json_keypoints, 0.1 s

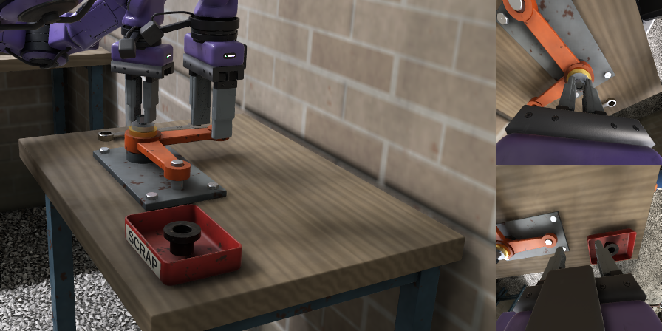R 484 -263 148, 0 0 -100, 7 -100 0, 58. L 457 -23 94, 0 0 -100, -72 69 0, 18. Base. Camera 103 -1148 450, 42 84 -35, 90 -43 5
{"right": {"points": [483.7, -262.8, 267.9, 480.8, -223.7, 147.9, 486.3, -301.9, 147.9]}, "left": {"points": [456.9, -23.0, 214.1, 443.0, -9.8, 94.1, 470.5, -36.1, 94.1]}, "base": [0.0, 0.0, 0.000]}

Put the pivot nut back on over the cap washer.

{"right": {"points": [483.7, -262.5, 267.8, 480.9, -223.4, 147.8, 486.3, -301.5, 147.8]}, "left": {"points": [457.1, -22.5, 217.0, 449.8, -16.2, 97.0, 464.2, -30.0, 97.0]}}
